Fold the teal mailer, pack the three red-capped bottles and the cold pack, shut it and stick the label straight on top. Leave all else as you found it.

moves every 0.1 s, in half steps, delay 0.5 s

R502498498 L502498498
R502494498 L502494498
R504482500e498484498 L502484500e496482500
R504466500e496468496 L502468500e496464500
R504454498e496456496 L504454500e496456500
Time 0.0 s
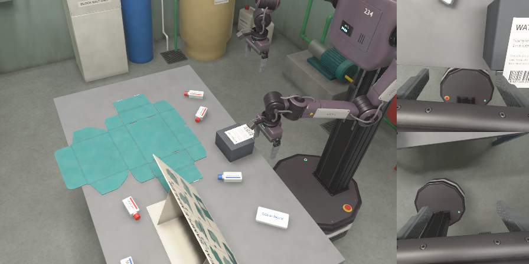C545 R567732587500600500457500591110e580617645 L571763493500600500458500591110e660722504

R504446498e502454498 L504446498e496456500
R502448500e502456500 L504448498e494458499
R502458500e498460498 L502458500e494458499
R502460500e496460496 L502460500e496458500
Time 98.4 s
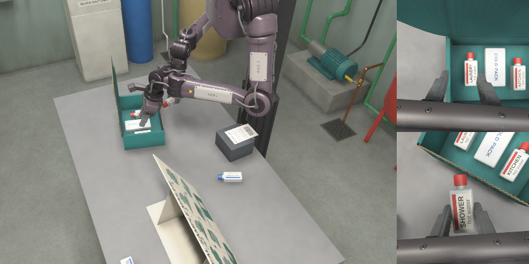C545 R476756549485595472432510572035e531693641 L453749509455589500495497600045e562694479

R428526484515530508500 L451488482494576517504
R453542491509520506500 L448492495493572511500e384512476
R480556497505512505500 L451492498492568508500e375512490
R500560502499508504500 L464492504494558507500
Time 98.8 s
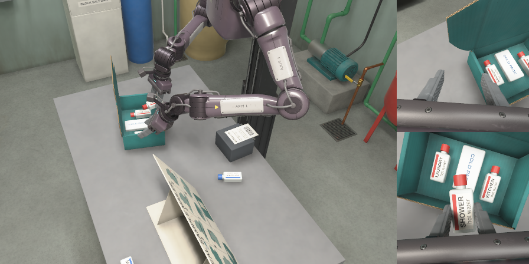C545 R457755543475597494451493587035e508698629 L455741489432569526537501593060e575677458

R503552503494508501500 L483492502495532503500
R506544501486512497500
R506532501479514495500 L505500503500500500500
R504522501475514494510
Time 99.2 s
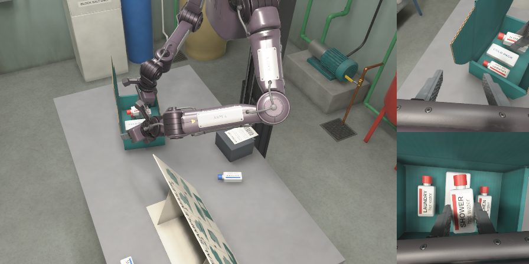C545 R445764540471596506467484593035e497697619 L443739485449565556580511559064e552677451

R501512502484508496500
hold
hold
hold
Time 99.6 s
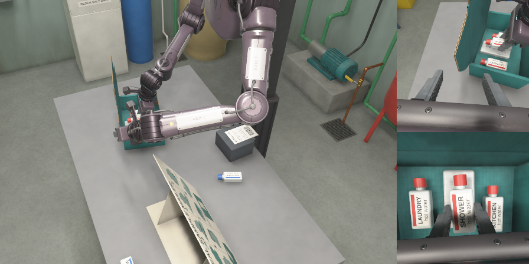C545 R446774540473596500475493597035e503698617 L441739485456565562587513547064e544675450

hold
hold
hold
R501480502
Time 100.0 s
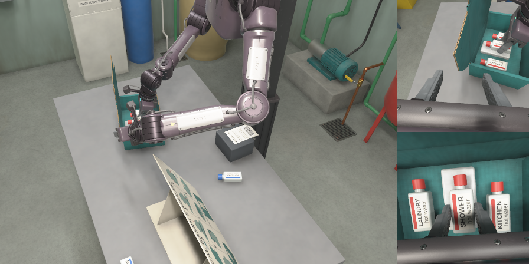C545 R446776540475597494479500598045e507699617 L441739485456565562587513548064e544676450

R499428504
R496384516497496503503
R492380548492488515500
R488400582488478524507
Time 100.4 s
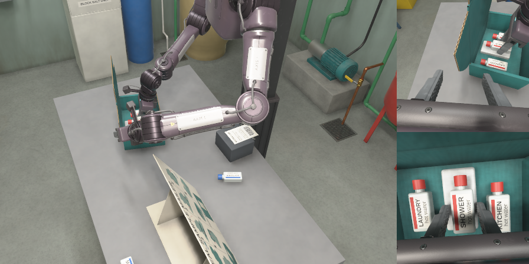C545 R446776540475597494478500598045e507699617 L441739485456565562587513548064e544676450

R482422609484472531500e562466624
R478434622483468537504e580448629
R480438625482466541500e581426625
R477440620482462539504e556406625
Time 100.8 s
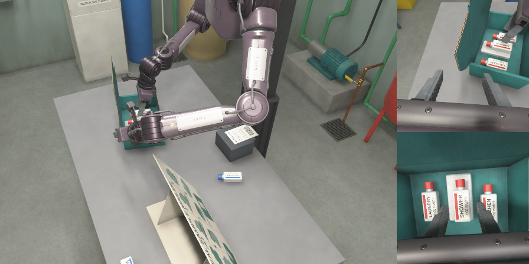C545 R445756544470595490474502597048e508698627 L441739485456565562587513548064e544676450

R471442604488450534500e506396617
R465450578498438526500
R457470533509434515500e422462541
R453488497519434505504e399514492
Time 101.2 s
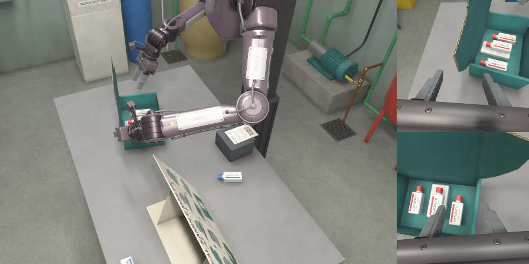C545 R440740569452582470452504588056e525687655 L441739485456565562587513548064e544676450

R454494485525438500500e387530466
R461494484525440498500e380518460
R465494485523442499500
R475494494516458500500
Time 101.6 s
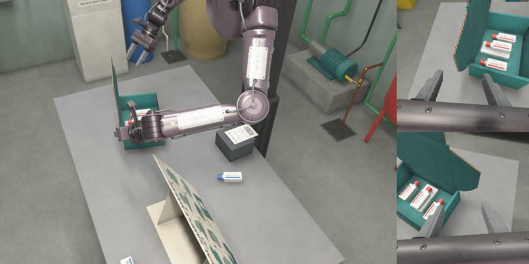C545 R432730585456572446419494558060e518670673 L441739486456565562587513548064e543676450

hold
R502498500
hold
hold
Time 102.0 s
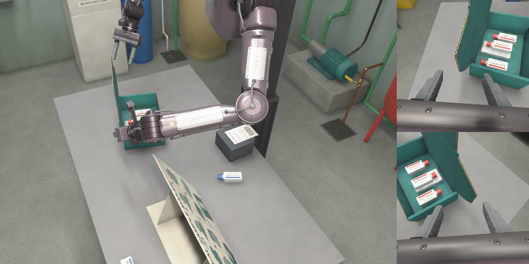C545 R422730581481582446402487514064e494673666 L441739485456565562587513548064e544676450

hold
hold
R500498500 L500500500
hold
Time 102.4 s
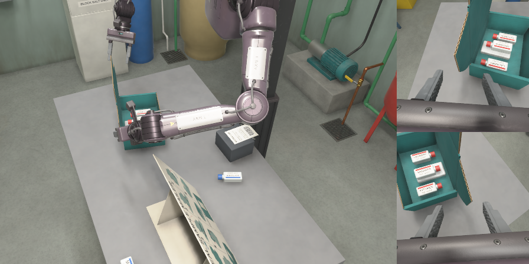C545 R421729581485584447401487506064e489673664 L441739485456565562587513548064e544675450

hold
R505524487500500500497 L497518522500500500497
R507548473500500500494 L490538541
R506552468 L489540547
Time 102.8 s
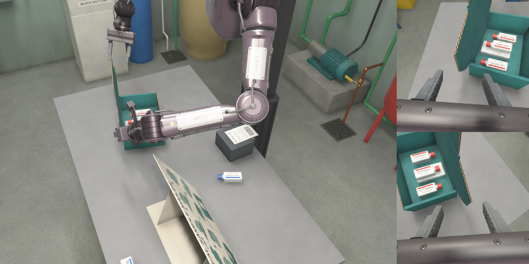C545 R421729581485584447401487507064e489673664 L441739485456565562587513548064e544676450

R504544474502500500482 L491534537
R504530483 L496524526500500500485
R507516489500500502463 L501512515500500500460
R511506497 L508504508500500502461
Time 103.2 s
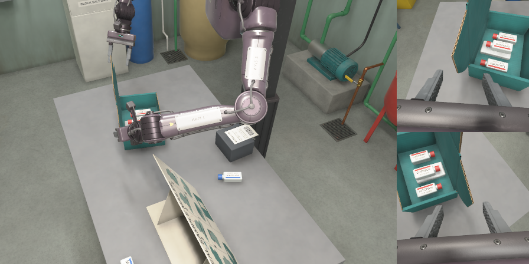C545 R421735578486584447401487507064e489676661 L440743490456565562587513548064e542678452

R516502502500500500467 L515502506500500500467
R514498503 L516498504
R510498502 L510496502
L506498499
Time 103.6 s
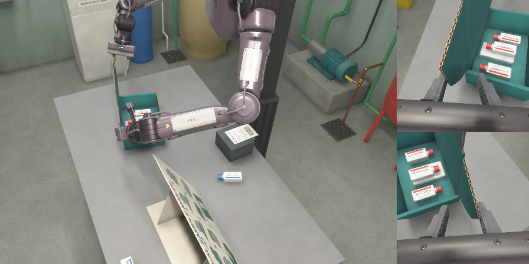C545 R421742574485584447401487507032e490679658 L438749496456565562587513548033e540681456

R505500503500506502500 L504500501500494502500
R516502500495530503500e533492525 L512502509502470507500e560508506
R530504497490556506500e568494535 L523504516506442510500
R539504493486572507500 L531502524510428511500
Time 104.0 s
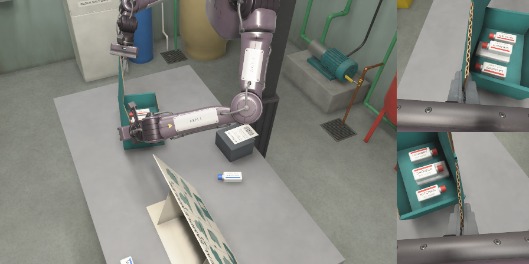C545 R424742574486584447401487506002e491679659 L440749497457565563587513547002e542681455

R536502486485580501500 L526502529513422507500
R526500479487580495500 L516500529514420501500
R514502475487574493500 L506502526515426499500
R508502475489568493500e543542441 L502502525513432499500
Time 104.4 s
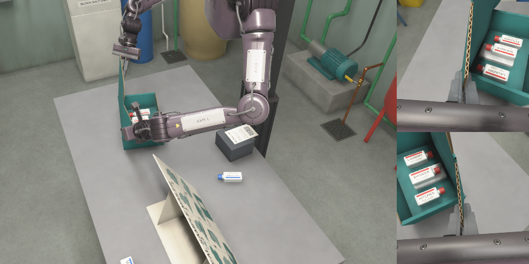C545 R426743573472581449405485528002e499677664 L442750498441561553574515566002e555683458

R510502476489564495500e519538441 L500502525512438501500
R512500476488558499500 L502500525511442505500
R515504479488550505500 L504502524509448513500
R522512487485536519500 L510510519504464526500
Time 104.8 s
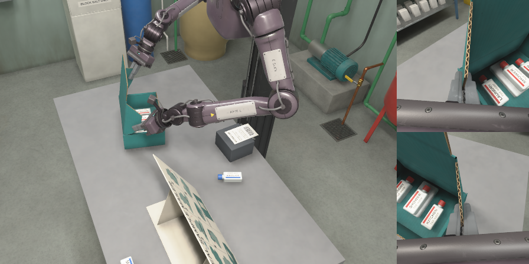C545 R433743570447578466437492578002e517685659 L446750504419557515524508597002e574690479

R528520495486520534500 L514518512497482536500
R531524501490506543500 L517522504493494544500
R526526502492500541500 L518522502491500543500
R520522503493498535500 L512520501491502535500
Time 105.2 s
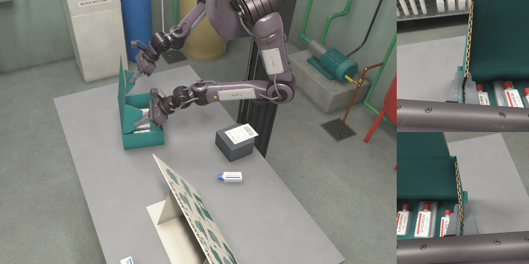C545 R435744565436576485477500597002e517692646 L446751509418554482479501598002e575694504

R512516501494500525500 L506514501494502525500
R506508499497500514500 L504508501497500514500
hold
L502498500
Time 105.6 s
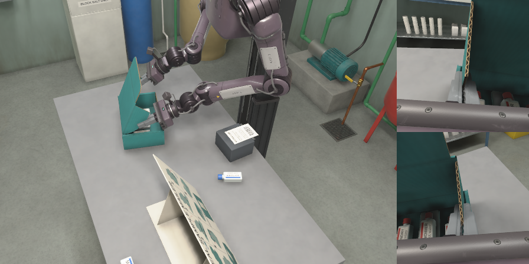C545 R440750566417553485485504599002e522693644 L449755510407526474472497596002e574695510

hold
hold
hold
R504496499
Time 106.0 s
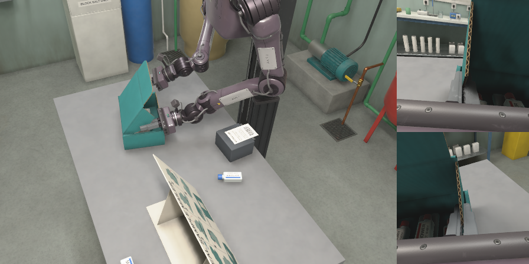C545 R442752566411543484484504599002e523693642 L450758510405514474473496596002e571696511

hold
hold
R505498497498500501516
hold
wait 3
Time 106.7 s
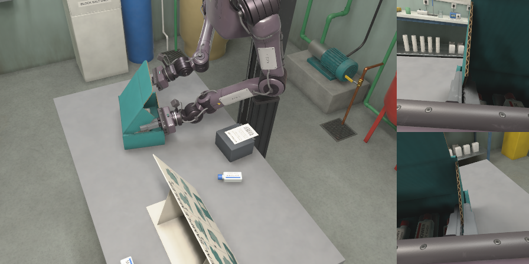C545 R442752566411543484484504599002e523693642 L450757511405515474473496596002e571696511

R502498500
R502498500500500500504
R521490507493496486500
R545478517486492466506e498462578
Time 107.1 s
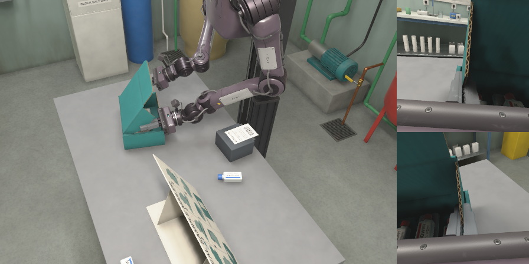C545 R442752566411543484484504599012e524694642 L450758511405515474473496596002e571696511

R552468540482482456500e496428618
R541460559483470461500e490390642
R526452564490458467506e466360640
R500444560502448476500e433350615
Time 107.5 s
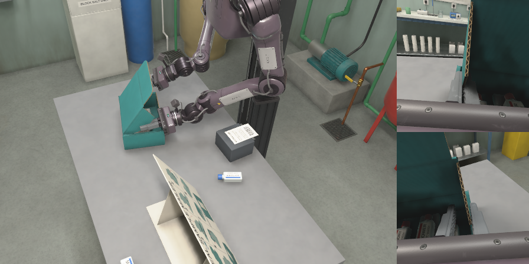C545 R444751566413546482483507598022e524692645 L450758511405515474473496596002e571696511

R487438544514440483510e410356581
R480432522534436496500e404388540
R476428504547436509509
R475432500550442514500
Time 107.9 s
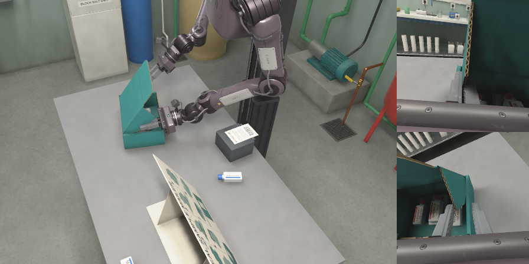C545 R452743577436566460468524592034e520670673 L450757511405515474473497596002e571696511

R477438501550446516505
R474450488543448517500
R470464464535450515500e450614428
R468474447532450514500
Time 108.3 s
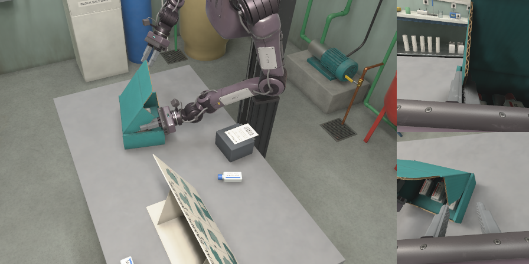C545 R449728583460578453430507571053e502646684 L450757511405515474473496596002e571696511

R472478438528452513503
R482482432524460512500e410544406
R490486430520466509500e400498422
R494490431517470508500e396458436
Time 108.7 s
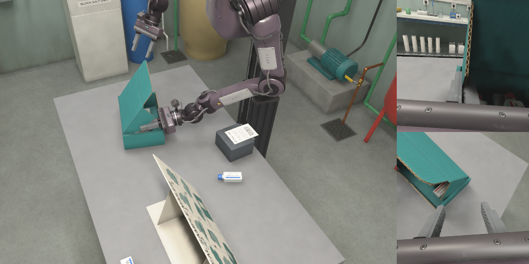C545 R443718580466587465409479536058e492660675 L450757511405515474473497596002e571696511

R508496417513474507500e405456425
R527500399509478506500e418472406
R541512426503486503500e449478432
R549526475501494496500e480478483
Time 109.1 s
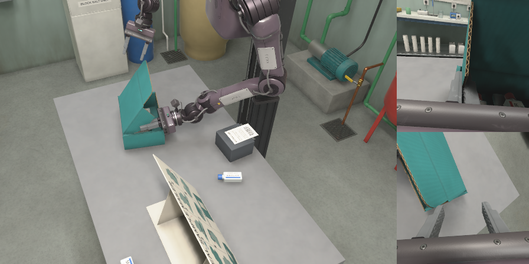C545 R439714566468590471406467502061e473669656 L450757511405515474473497596002e571696511

R548538506502496484500e493480504
R540548512505496472500e493484502
R527560509508496469500e491486496
R514566503508496469500e488486491
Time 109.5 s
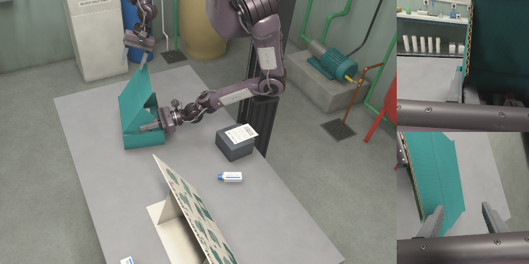C545 R443715548469591473408464484061e456661639 L450757511405515474473497596002e571696511

R500564500507498473500e491494487
R490556500505498479495
R485544501504498484500
R485536501502498490492
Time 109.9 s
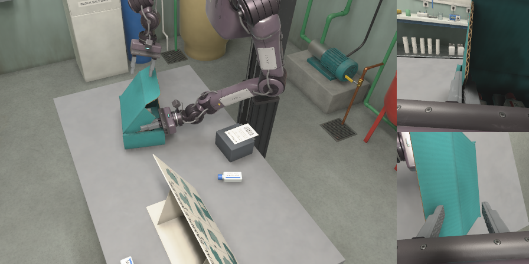C545 R450725549485596475404480481061e454657639 L450757511404513474473497596002e571696511

R485528501502500492500
R486520499502500492500
hold
hold
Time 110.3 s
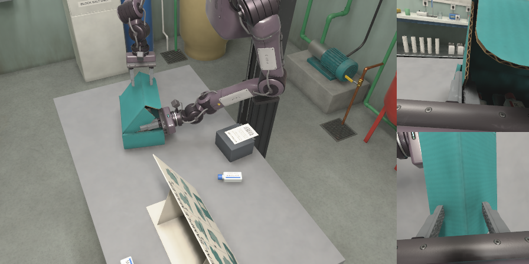C545 R449736549503598479402498479061e452657636 L450758511404514474474497596002e571696511

hold
L503496503500500502518
hold
L502498500
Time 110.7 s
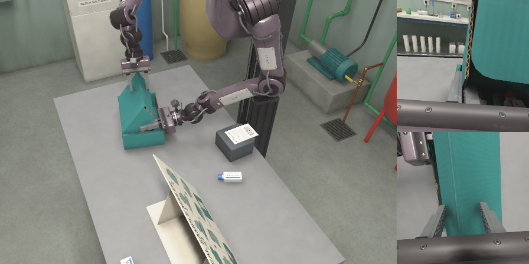C545 R446740548509598481403504478054e452658633 L450758510405515473473497596002e571696511

L502498500
hold
R500502500
hold
L516498504
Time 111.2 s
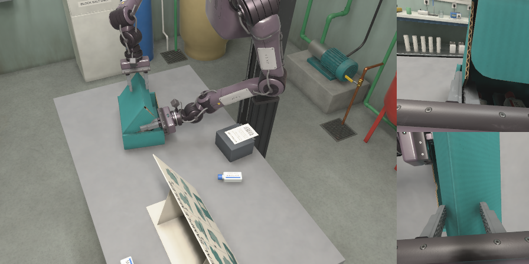C545 R446740548508598481403504478054e452658633 L450758511405515473472497596005e571696511

L535494509
L551492510
L556492507
R500502500 L549494483
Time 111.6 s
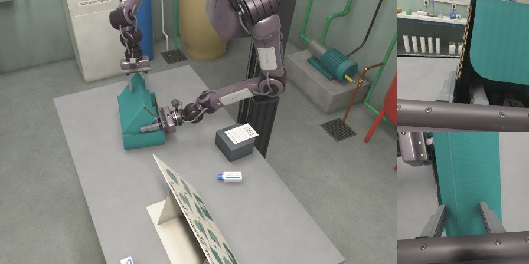C545 R446740548508598480403504478054e452658633 L450757511405514473473497596020e571696511

L537494449
R506510501498502510500 L526486412
R514520503495502521500 L519474389
R521530505492502531500 L515462397
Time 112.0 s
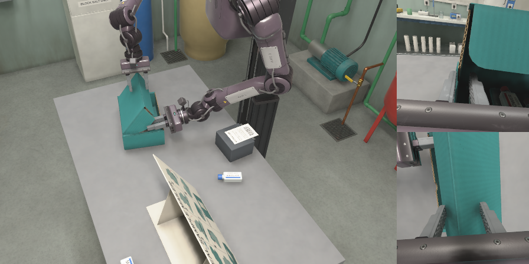C545 R446740548508598480403504478054e452658633 L459756513405515474473497596020e578693511

R526536504491504537500 L515458421498500500503
R523538506492506533500 L535470459478504482500
R519538505493504527503 L561488494450508459504e543454449
R515536506494504523500 L577498513435510447500
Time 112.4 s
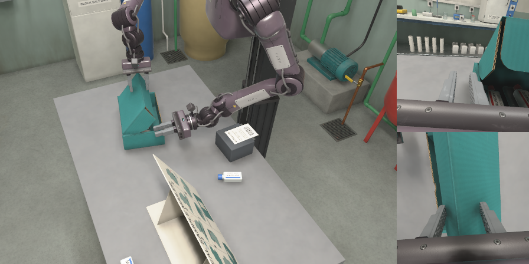C545 R447742549501598479402496479054e453659635 L466753495405514473473497596020e586689501

R511532505495504519504 L579498513433510445507
R507530504496502517500 L576500508433510445500
R503526503496502516509 L569504504431510446500
R517520508499502506500 L560510500431510446500
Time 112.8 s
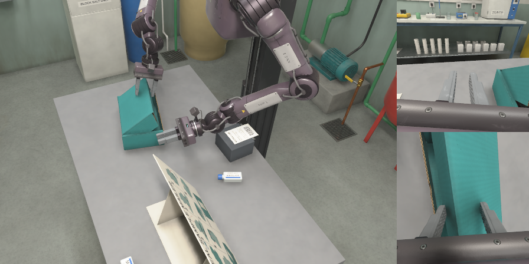C545 R452749549476593474406471482055e459664642 L474747485407524473477518596020e595681489

R531514510501500496500 L554514497433510445505
R534520510502498490500 L551516494433510445500
R523524506500500490500 L547516491433510447500
R516528504500500490500 L531510493453506464500
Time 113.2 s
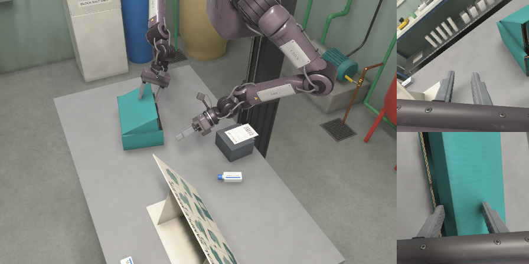C545 R454756550463588471411458485070e460665643 L490747487419545462503568573027e602673487

R512532503503498488500 L511504498483502486500
R508530502
R504524501 L500500498500500500500
R504514501e496502493
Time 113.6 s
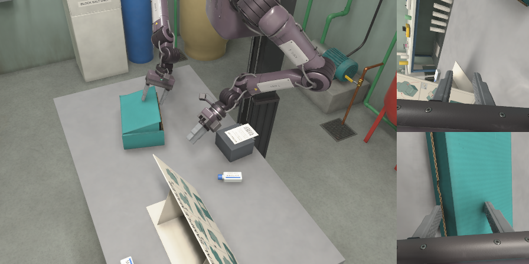C545 R458759551466590472409461484070e462667643 L501751486437552442541586531032e601677496

R504504501500500500495
R502488500500500498500
R498468501500502498479
R482452508495516495500
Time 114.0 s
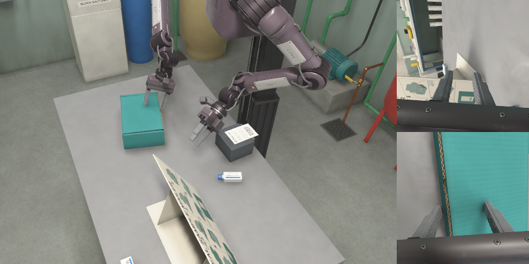C545 R460766551471592472408466483069e463669642 L503751485440551439547585524032e600678498

R467446519488532489467
R454452528483546484500
R448466537480556481479e517482541
R447474539480562481500e515480539
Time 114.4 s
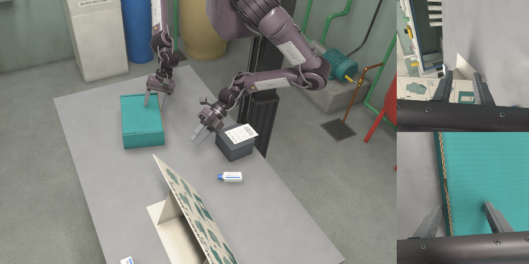C545 R459763551471592473407466484065e462668642 L503751485440551439547585524032e600678498

R445474538480562481481
R445474538478562480500
R447476539480560481500
R465484524487540486500
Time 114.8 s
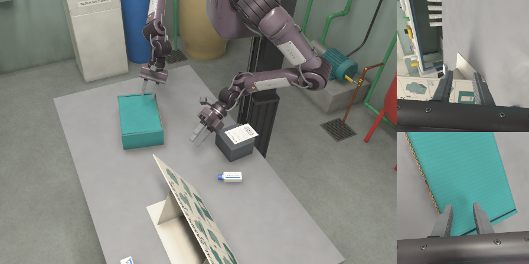C545 R450753557472592471404477518019e465664652 L503751485440551439547585524032e600678498

R487492509495516495500
hold
hold
hold
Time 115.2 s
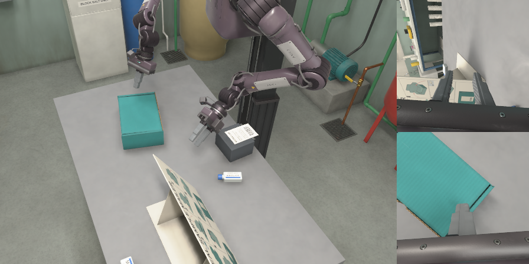C545 R438748566472591470422497562000e469661659 L503751485440551439547585524032e600678498

hold
R502500499
L504500501
hold
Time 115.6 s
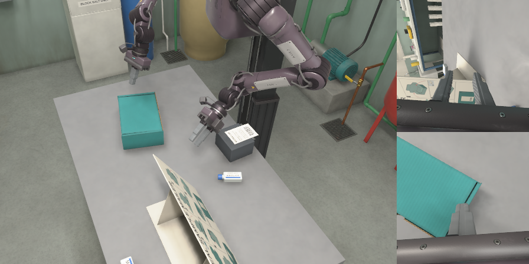C545 R436747567473591470426500568000e469660660 L503751485440551439547585524032e600678498

hold
L502498499
hold
B498500500
B492499501
B482496501
